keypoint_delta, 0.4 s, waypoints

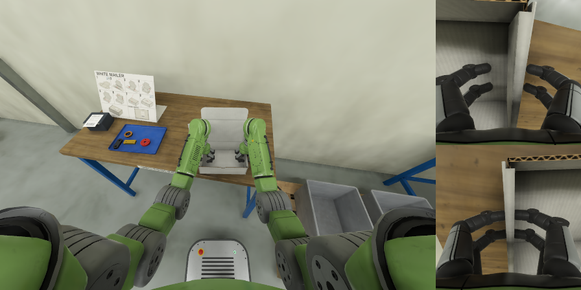R 153 689 437, -1 100 1, -100 -1 2, 5, tips 18 -8 129, 18 13 129, -18 13 130, -18 -8 129. L -90 701 445, -5 100 0, -100 -5 2, 52, tips 18 34 134, 18 -34 134, -18 -34 134, -18 34 134. Base. Head 0 52. Camera 722, 0 79 62, 100 0 0

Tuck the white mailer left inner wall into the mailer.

R502507500496499498506499497t500513491i500477484m500476484r500522484 L477431502508503500517496500t500500500i500500500m500500500r500500500 B500500500
